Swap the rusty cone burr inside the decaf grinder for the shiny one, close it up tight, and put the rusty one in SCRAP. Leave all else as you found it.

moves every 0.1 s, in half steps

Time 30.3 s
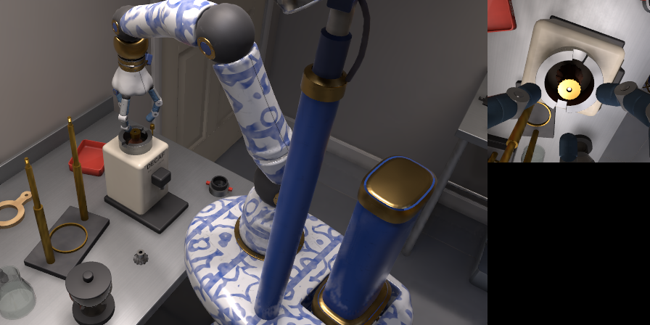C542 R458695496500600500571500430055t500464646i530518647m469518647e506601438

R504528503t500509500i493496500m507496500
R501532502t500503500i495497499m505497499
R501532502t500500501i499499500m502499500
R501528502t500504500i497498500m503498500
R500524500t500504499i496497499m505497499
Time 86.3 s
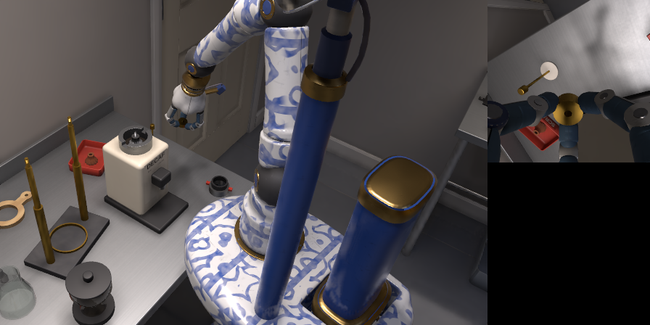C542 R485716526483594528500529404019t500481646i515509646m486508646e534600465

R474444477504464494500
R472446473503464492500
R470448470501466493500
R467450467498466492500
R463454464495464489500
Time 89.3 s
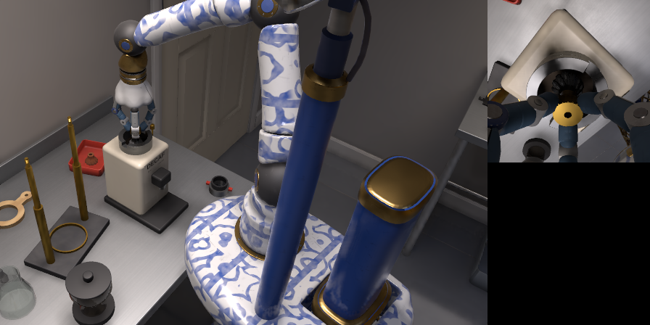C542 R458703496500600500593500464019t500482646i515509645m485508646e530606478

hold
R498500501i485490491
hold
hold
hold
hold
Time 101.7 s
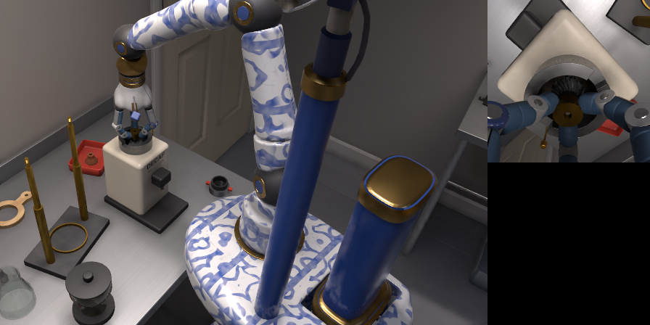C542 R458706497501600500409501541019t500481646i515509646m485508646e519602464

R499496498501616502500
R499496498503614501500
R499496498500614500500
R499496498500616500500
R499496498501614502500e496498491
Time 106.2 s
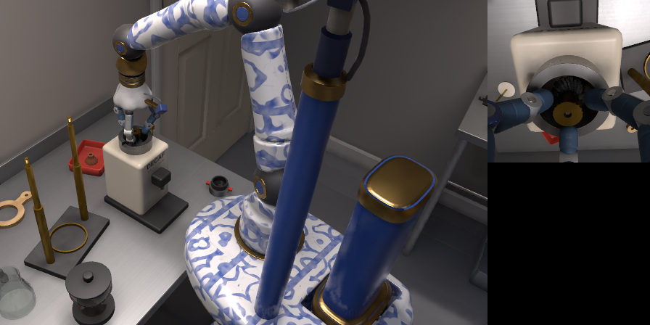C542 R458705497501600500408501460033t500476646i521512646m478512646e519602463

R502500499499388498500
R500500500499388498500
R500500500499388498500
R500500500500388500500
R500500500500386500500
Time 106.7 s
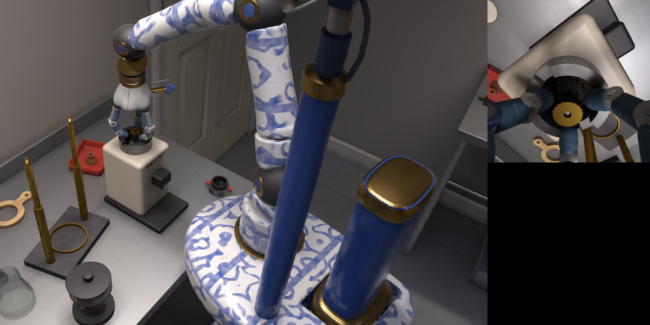C542 R458705497500600500496500400033t500476646i521512646m478512646e522603468

R500500500499386498500
R500500500497386499500
R500500500497386499500e519512531
R500500500500388500500
R500502500500396500500e524520542
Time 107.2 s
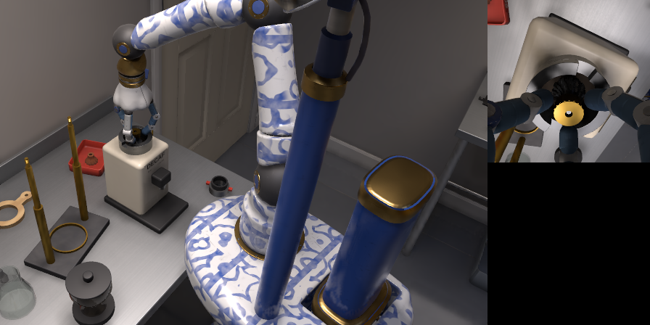C542 R458705497501600500578500437033t500476646i521512646m478512646e526605474

R501504497497402499500e536542576
R500502500497428499500e540550585
R500498504500466500500
R500498500
hold
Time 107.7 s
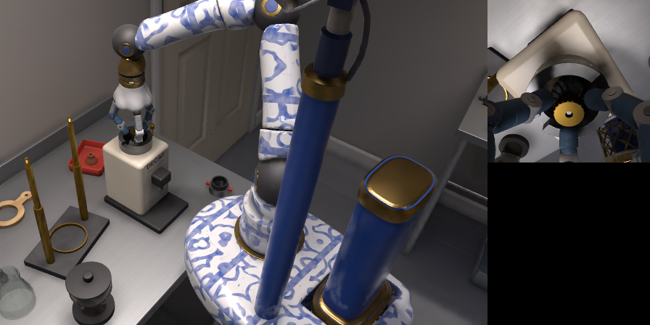C542 R458705497501600501599499484033t500476646i521512646m478512646e532612487

hold
Rt500505500i497498500m504498500
hold
hold
R500500500t500505500i497498500m504498500
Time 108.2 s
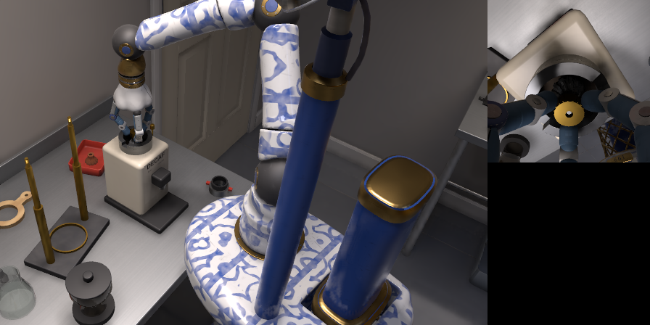C542 R458705497501600500599499483025t500480647i519511646m482510646e532612487

Rt500499500i497498500m504498500
Rt500499500i499499500
Ri501500500m504498500
Rt500506498i495497498m505497498
Rt500512496i487493494m511493494
Rt500511496i488493494
R500500500500530500500t500511495i487492493m512493492e506508508
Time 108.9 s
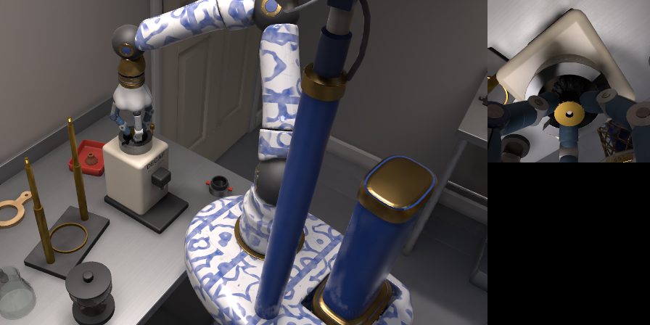C542 R458705497501600500599499483020t500482646i517510646m485508646e532612487

R500500500501574502500t500511495i486491493m513493492
R501498502501604502500i486492493m512493493e491482476
R502498499500614500500t500513494i485491492m515492492
R503498501500616500500t500515493i483490490m516491490e478470453
R502498499502616499500t500516492i481489489m518490489
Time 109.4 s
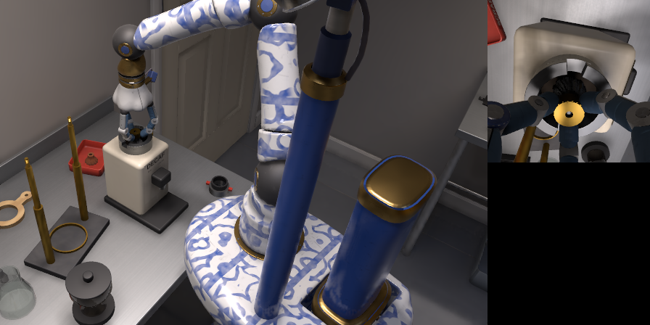C542 R457705497500600500551499414020t500482646i516510646m486508646e529608481

R504496498502614499500
R504496498501616502500
R504496498501616502500
R504496498502616499500
R503496496500616500500
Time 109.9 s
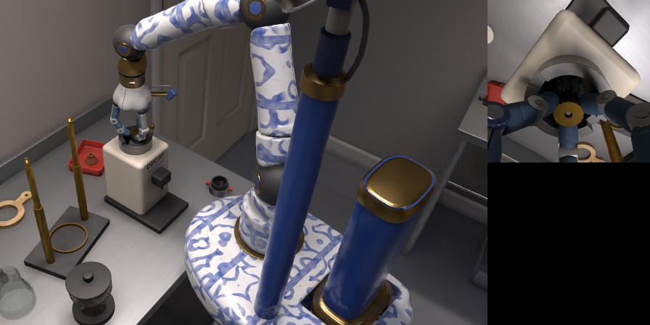C542 R457706497500600500451500413019t500482646i515510646m485508646e524604472

R503496496500616500500
R503496496500614500500i484488490
R502496495500616500500
R502496495501616502500
R500496496500616500500
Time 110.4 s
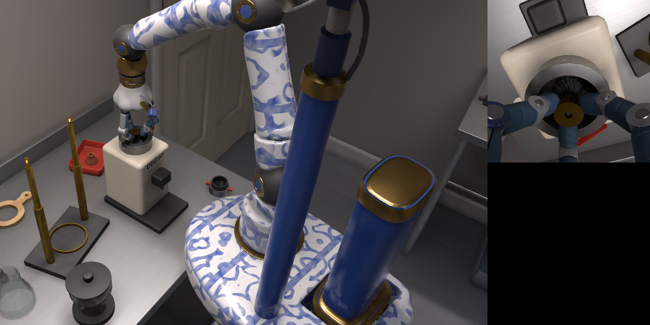C542 R458706497500600500401500488019t500482646i515510646m485508646e521602466

R500496496500616500500
R500496496500614500500
R500494496501616502500e494496487
R498494496501614502500
R498496496501614502500
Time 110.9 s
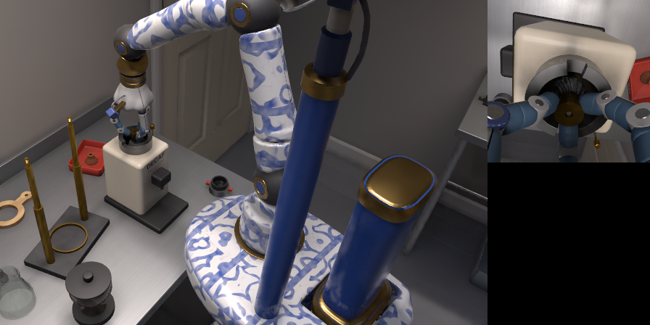C542 R458706497500600500440500580019t500482646i515510646m485508646e518601462

R496494497500614500500i484486489m519491489
R496494497500616500500
R496494497503616501500
R496494497503614501500
R497494499501614502500
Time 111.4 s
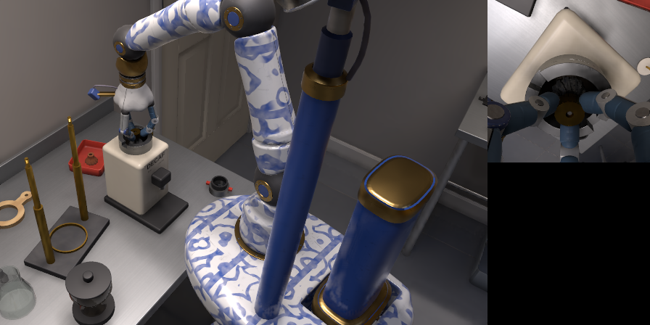C542 R458706497501600500549500587020t500482646i516509646m486509646e516601459

R496494500501614502500
R498494501503614501500t499516492i481489489m517489489
R498494501503616501500t499515492i480491489m516486489
R498494501501614502500
R500494500501598502500i479492489m516485489
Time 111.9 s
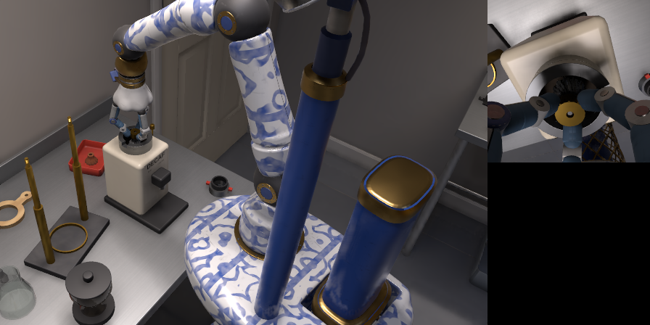C542 R458706496501600500600499502019t500483646i518507646m488511646e513601455

R500494500503572501500
R500494500502554499500i478494489m515484489e502500499
R502494499500548500500
R503496501500546500500e490500483
R502494499500532500500e484500475
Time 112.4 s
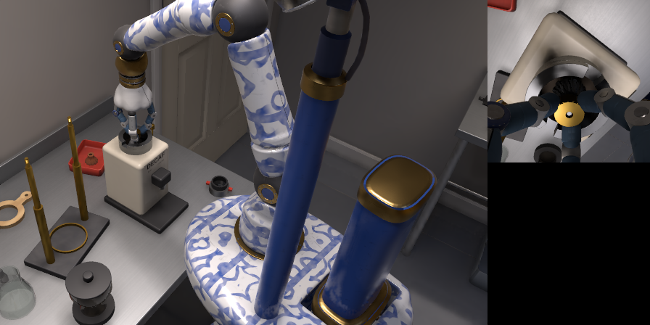C542 R458706497501600500587499450019t500483646i516508646m486511646e512601453

hold
Ri479494489m515484489
hold
Rt500513494i483494491m513486491
Rt500506498i492498497m506494497
Rt500499500i501500500m500501500
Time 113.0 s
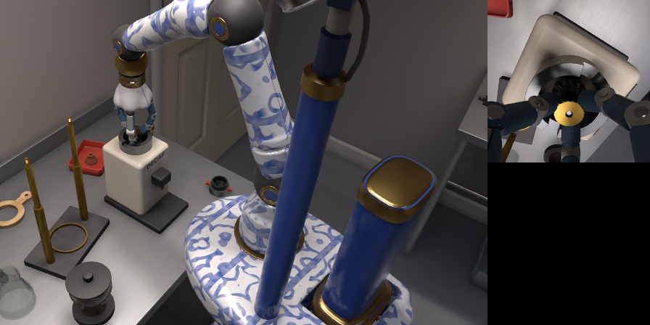C542 R458706497501600500584499446020t500482646i517508646m486511646e511601452

R500494500500490500500i501501500m499501500
R500496500500474500500t500499499i501501499m499501499
R500500500500444500500t500498499i501501499m498501499
R502500499500416500500t500496500i503502500m497502500
R502500499500400500500t500497500m497502500
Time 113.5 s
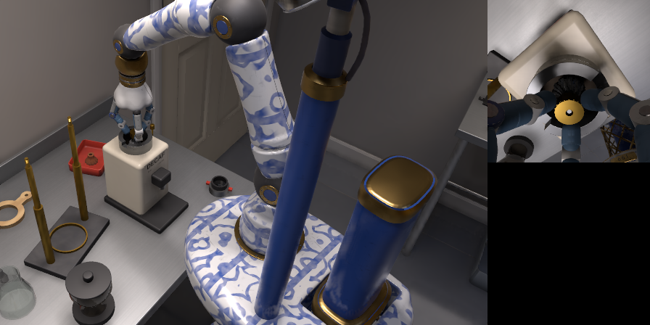C542 R458705497500600500599500489028t500478646i520510646m483513646e512601452

R500500500499394498500m497501500
R500500500499426498500t500499500i501501500m497500500
R500500500500468500500i500501500
Ri500501500
Rt500499500m499499500
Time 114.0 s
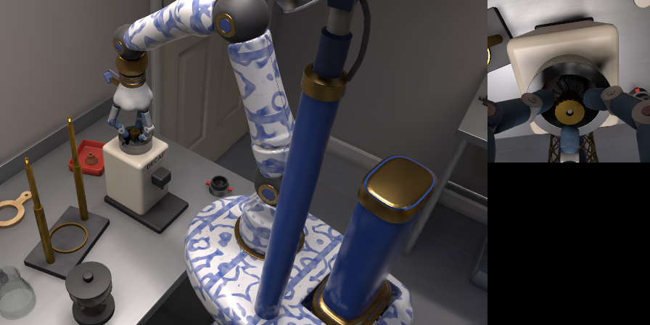C542 R458705496500600500595499532032t500476646i521512646m480513646e513601454

Rt500500501i499500500m500499500
Rt500504500i496498500m503497500
Rt500504500
Rt500505500i496498500m503498500
Rt500504500i496498500m504498500
Rt500504500i500501500
Rt500499500m504498500
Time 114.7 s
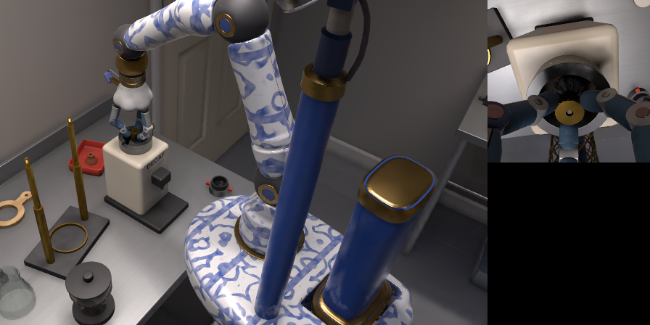C542 R458705496500600500595500532023t500481647i518511647m484510647e513601454

Rt500504498i493496497m505497498
Rt500510495i486492493m511493494
Ri486492493
R500500500500502500500t500511495i485492492m513492492
R500498500500528500500
R500498500500560500500i485492493m512493493
R498498501500578500500
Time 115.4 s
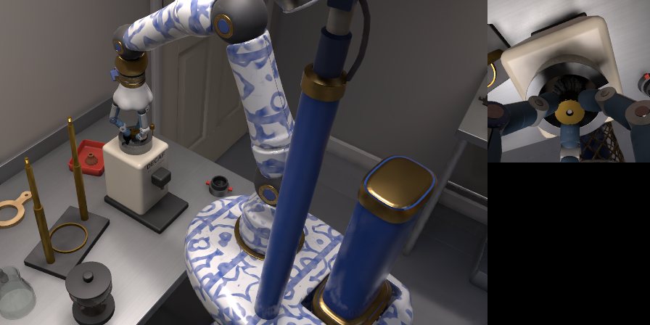C542 R458706496501600500600499504020t500482646i518508646m486510646e512601453

R498498501501582502500
R500498500501582502500i483495492m510490493
R499498498500580500500i483497493m509487494
R499498498500556500500t500512494i480498491m510485492
R500498500500524500500t500514494i477498490m511483491
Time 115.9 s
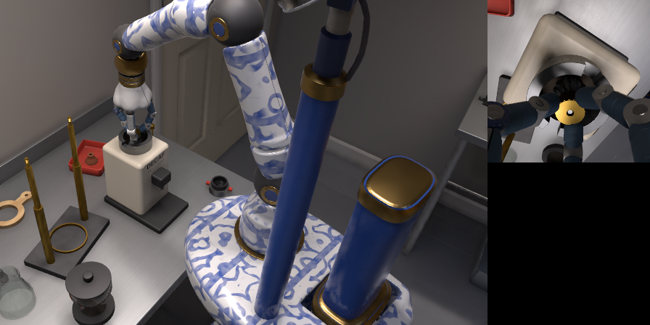C542 R458706497501600500584500446019t500483646i519505646m488512645e511601451

Rt500515492i475498488m512482489
Rm512481489
Rt501515493i475498488
Ri474499488m511480489
hold
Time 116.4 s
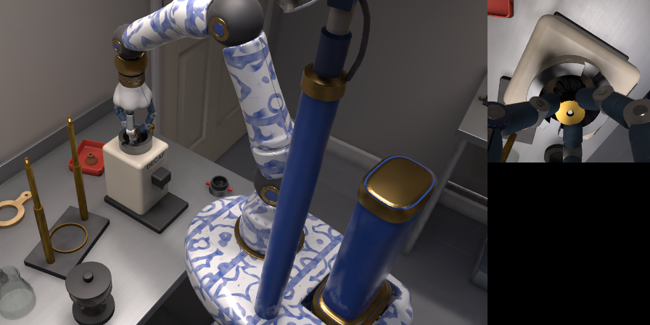C542 R458706497501600500584499446019t500483646i518505646m488512645e510601451

R501496497
Rt501515493i474499488m511480489
hold
hold
R499496498t501510495i484498493m508489494
